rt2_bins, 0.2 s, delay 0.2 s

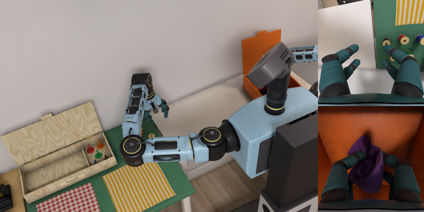R 443 -329 829, -1 0 -100, -100 10 1, 18, tips 19 -17 131, 19 17 131, -19 17 131, -19 -17 131. L 427 311 986, -2 -17 -98, 9 98 -17, 49, tips 18 32 131, 19 -33 131, -19 -33 131, -19 32 131. Base. Camera -580 602 2042, 69 -21 -69, -40 -91 -12

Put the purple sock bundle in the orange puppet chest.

0 128 128 132 128 128 128 110 128 121 128 128 134 127 128 134 127 128 123 127 128 128 128 128 128 128 144 128 128 128 128 128 128 128 128 128 128 128 128 128 128 128
